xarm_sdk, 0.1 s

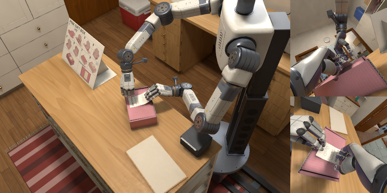R 581 74 953, 0 -9 -100, -10 99 -9, 20, tips 15 29 124, 21 64 125, 4 64 125, -13 65 122, -28 67 109. L 497 82 940, 86 25 -44, -42 -12 -90, 0, tips 16 -38 124, 21 -49 125, 3 -49 125, -12 -49 121, -27 -49 109. Base. Camera 359 1047 2092, 10 -64 -77, -100 -7 -7
right.set_servo_cartesian([580.7, 74.4, 953.3, -174.8, -0.4, -174.3])
right.set_gripper_position(175)
right.move_thumb(15.0, 29.3, 124.4)
right.move_index(20.6, 63.8, 125.1)
right.move_middle(4.1, 64.2, 125.2)
right.move_ring(-12.6, 65.2, 121.9)
right.move_little(-27.8, 66.8, 109.0)
left.set_servo_cartesian([497.5, 81.7, 940.3, -116.0, 0.2, -74.2])
left.set_gripper_position(0)
left.move_thumb(15.5, -38.2, 124.1)
left.move_index(21.1, -49.2, 124.8)
left.move_middle(3.4, -49.4, 124.9)
left.move_ring(-12.5, -49.0, 121.1)
left.move_little(-27.5, -49.1, 109.3)
base.move(0.0, 0.0, 0.0)

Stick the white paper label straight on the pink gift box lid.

right.set_servo_cartesian([576.3, 88.0, 943.3, -174.8, -0.2, -174.3])
right.set_gripper_position(171)
right.move_thumb(14.9, 29.3, 124.4)
right.move_index(20.6, 64.0, 125.1)
right.move_middle(4.1, 64.2, 125.4)
right.move_ring(-12.6, 65.3, 121.9)
right.move_little(-27.7, 66.6, 109.0)
left.set_servo_cartesian([497.5, 81.5, 940.3, -116.0, 0.2, -74.2])
left.move_thumb(16.3, -47.2, 121.1)
left.move_index(20.0, -43.7, 122.8)
left.move_middle(4.1, -44.7, 122.2)
left.move_ring(-12.3, -49.0, 121.1)
left.move_little(-27.3, -49.4, 109.3)
